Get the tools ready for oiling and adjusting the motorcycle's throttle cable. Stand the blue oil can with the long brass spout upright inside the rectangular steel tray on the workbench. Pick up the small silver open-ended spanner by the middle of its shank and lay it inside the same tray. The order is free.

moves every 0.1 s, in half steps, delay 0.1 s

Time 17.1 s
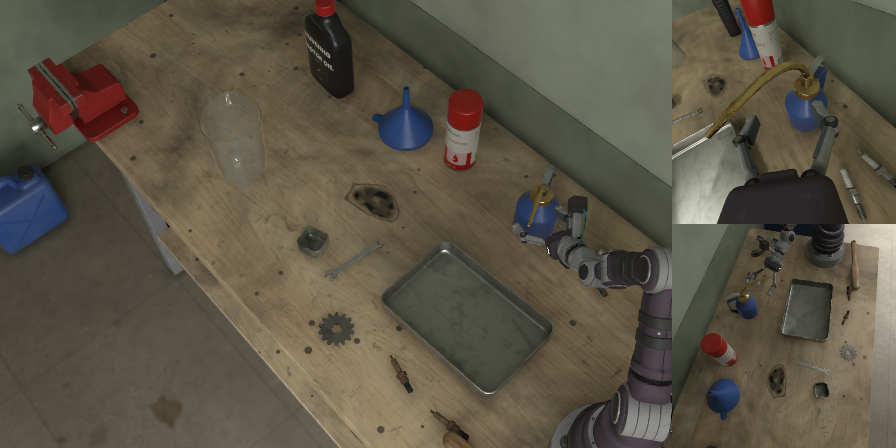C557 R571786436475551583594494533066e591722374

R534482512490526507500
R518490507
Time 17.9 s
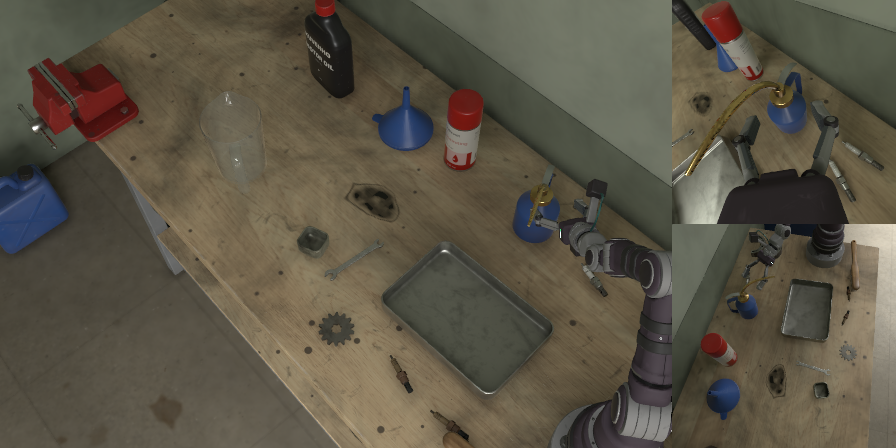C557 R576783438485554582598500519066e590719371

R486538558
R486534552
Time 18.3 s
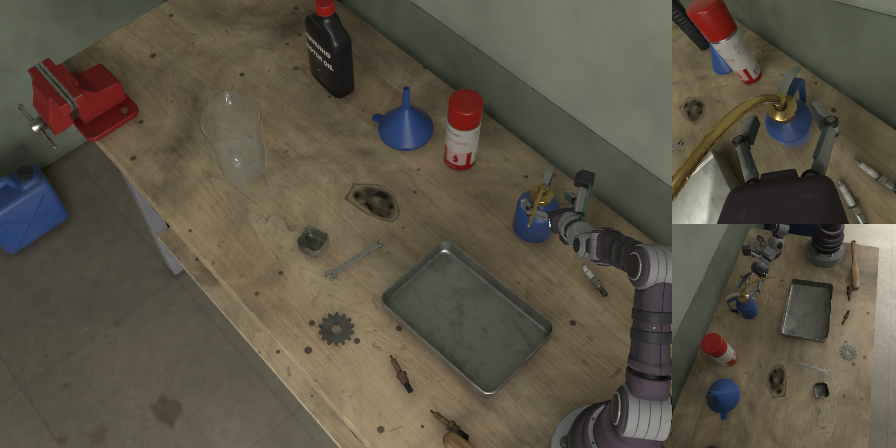C557 R574789448485555582598500519066e590727378

R497508512
hold
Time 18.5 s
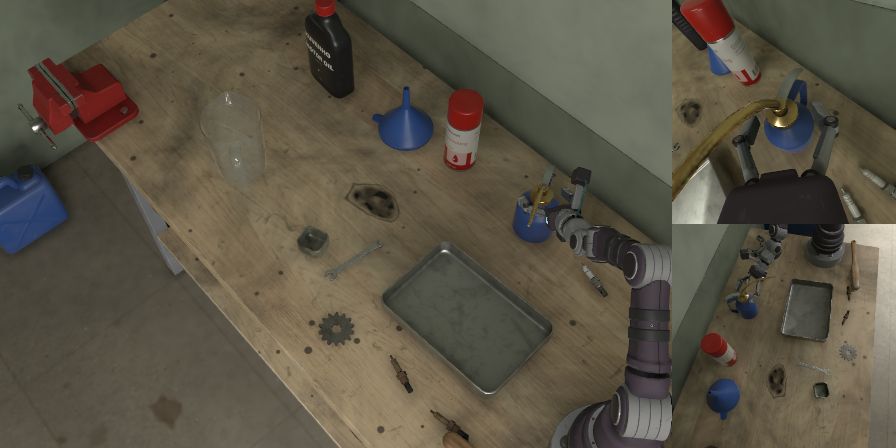C557 R574791450485554582598500519066e589729380

R500502503500500500460
R500500500500500500460
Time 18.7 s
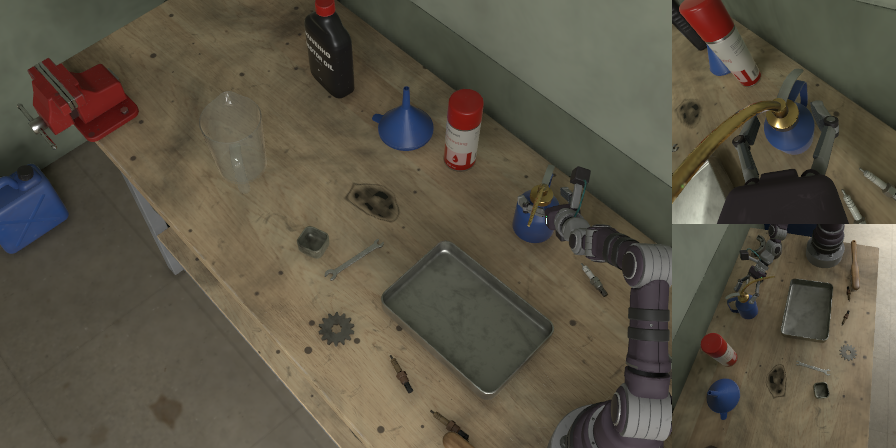C557 R574791450485554582598500519066e589730380

R500500500500500500460
R500500500500500500460
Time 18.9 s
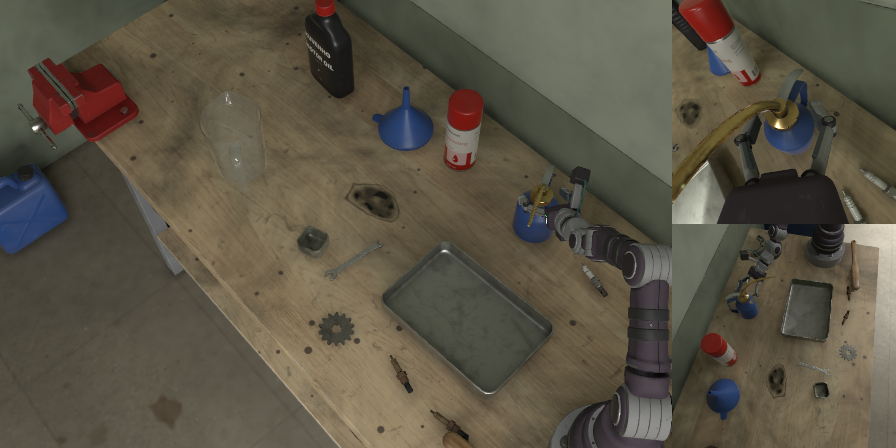C557 R574791450485554582598500519063e589730380

R500500500500500500460
R500500500500500500460
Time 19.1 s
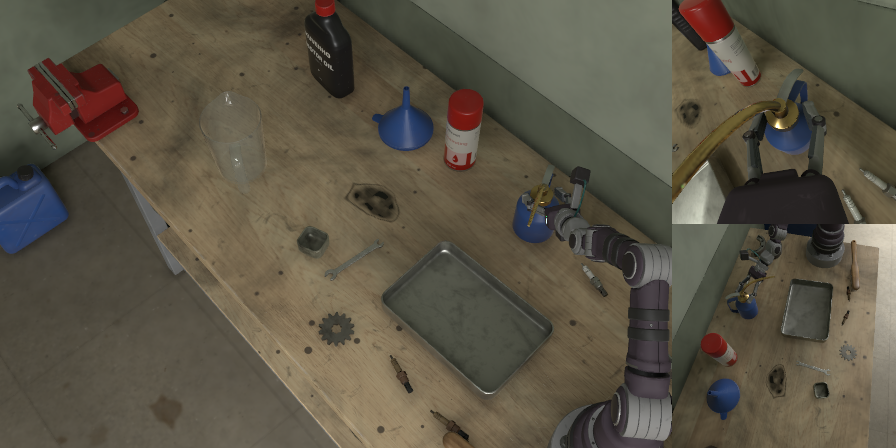C557 R574791450485554582598500519047e589730380

R502500499500500500460
hold
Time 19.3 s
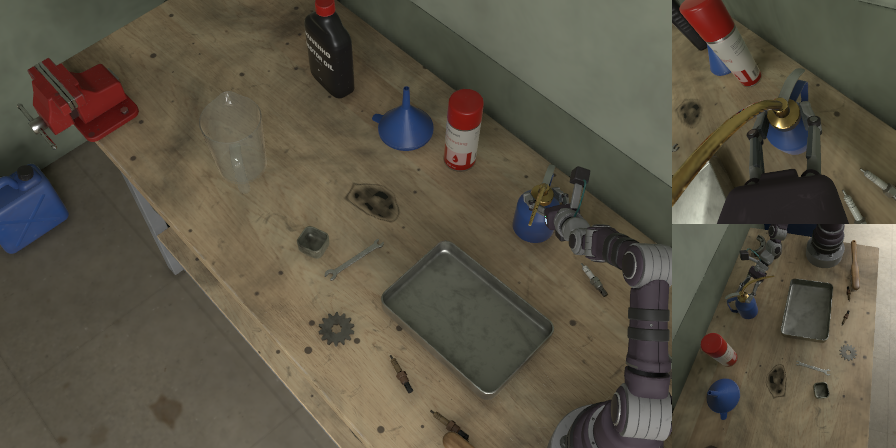C557 R574791450484554582598500519039e589730380

R501498502
R501484502
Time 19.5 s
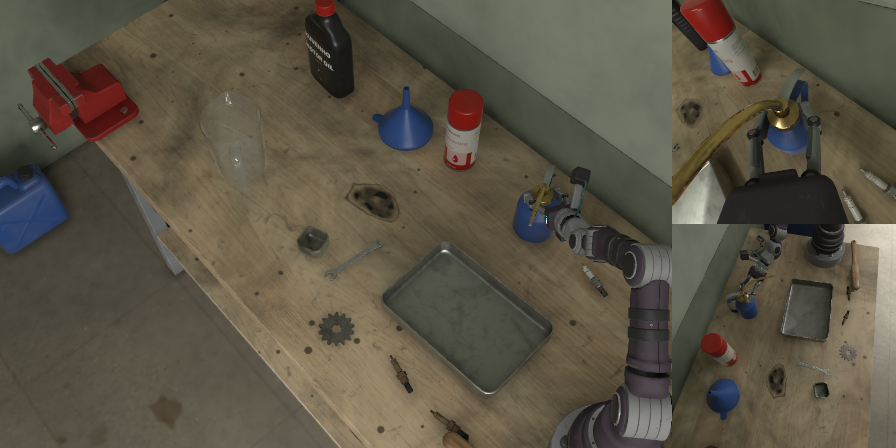C557 R574791450484554582598500519039e589730380

R501468502
R500448500
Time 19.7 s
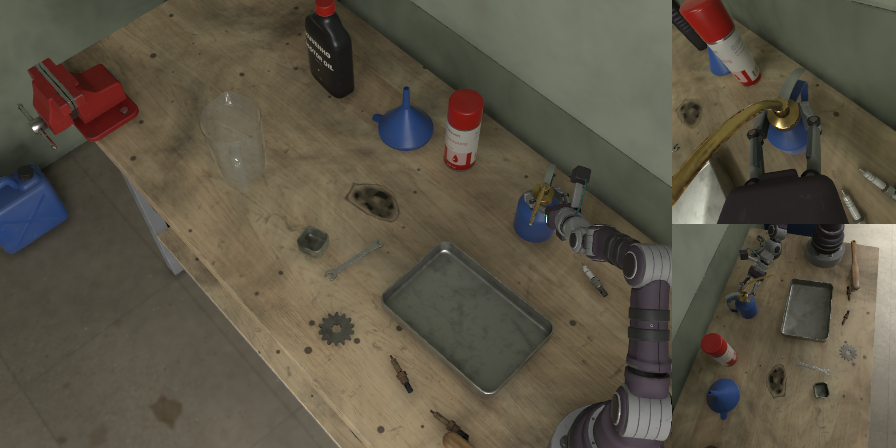C557 R574790450485555582598500519039e589729380

R500440500
R499444498
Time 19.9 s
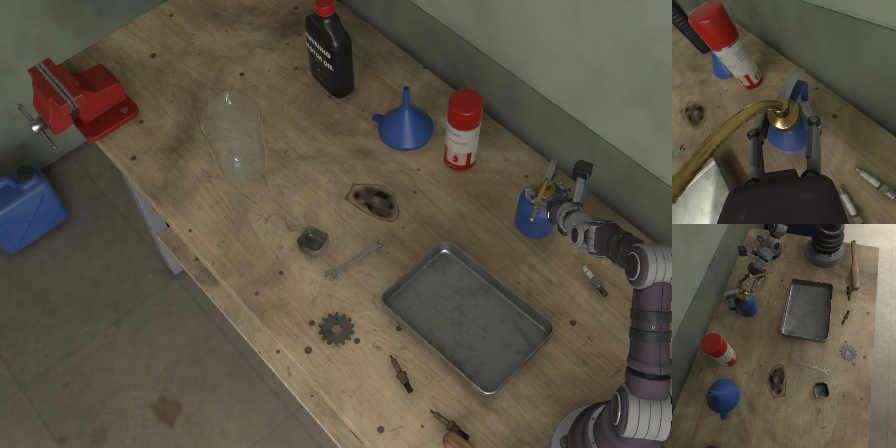C557 R574786450484555582598500519039e589727378

R500456500
R500472500
